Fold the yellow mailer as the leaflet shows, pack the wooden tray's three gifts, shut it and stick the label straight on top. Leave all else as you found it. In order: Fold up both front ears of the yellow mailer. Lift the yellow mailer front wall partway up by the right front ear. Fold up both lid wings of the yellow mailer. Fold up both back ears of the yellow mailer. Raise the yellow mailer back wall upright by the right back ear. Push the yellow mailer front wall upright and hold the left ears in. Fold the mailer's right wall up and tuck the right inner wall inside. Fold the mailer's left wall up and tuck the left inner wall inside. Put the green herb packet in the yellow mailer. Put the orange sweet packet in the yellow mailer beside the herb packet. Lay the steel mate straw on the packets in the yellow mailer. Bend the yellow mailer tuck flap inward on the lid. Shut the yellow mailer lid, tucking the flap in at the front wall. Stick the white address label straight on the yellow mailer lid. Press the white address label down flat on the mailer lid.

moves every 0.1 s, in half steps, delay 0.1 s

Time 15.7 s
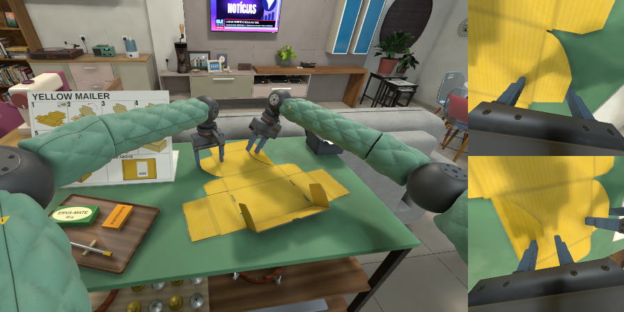C534 R521620432459590484416456467034e621581340 L481624416504600501407505464079e421552302

R498502494 L533448509
L542442509502500496469e538488523
L552450516507500484500
R494506492 L561468520511500473478
L556494521513500466500
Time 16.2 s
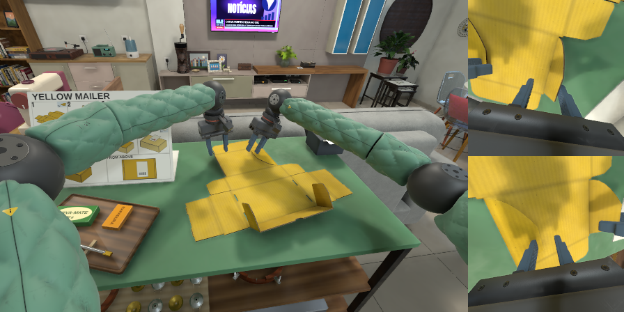C534 R521619431460590484416457467034e621581340 L490612419511599504407511464038e425548304

L549510519515500464500
L537528511515500464500
L528540505513500466500e471564503
L517536504509500477500
R503500497500500500500 L510520502504500492500
